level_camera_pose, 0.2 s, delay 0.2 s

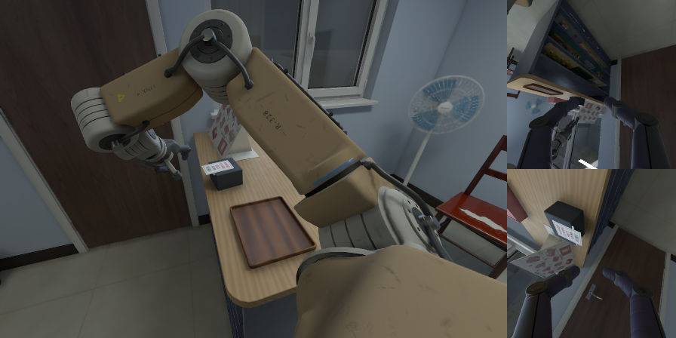R -232 294 536, -2 64 77, -79 45 -41, 34, tips 0 -26 146, 0 25 147. L -495 359 68, 32 59 74, -95 16 27, 38, tips 0 27 146, 0 -27 147. Base. Head -60 30. Camera 1347, 0 51 86, 100 0 0
R442574384498564577421545459034t500500500i500500500 L376590267532559574405516527038t500500500i500500500 B500500500 E500500

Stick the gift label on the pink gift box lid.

R449578405497564577421545459034t500499500i500500499 Lt500499499i500500499 E501500
